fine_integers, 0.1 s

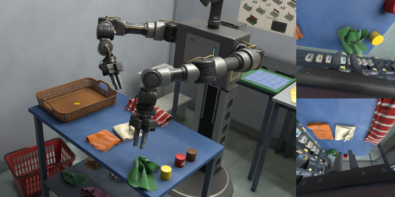R 559 -178 211, 5 57 -82, -98 -13 -15, 18. L 735 144 117, 31 15 -94, -3 99 15, 28. Base. Camera 1591 918 947, -67 -58 -47, -68 73 7
55858,-17789,21116,-19961,16728,4650,1836,73467,14382,11710,-152,28144,2138,2781,0,0,0

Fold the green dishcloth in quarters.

55861,-17792,21112,-19959,16726,4655,1836,74012,14672,10775,-4221,27460,1908,2781,-1,0,3
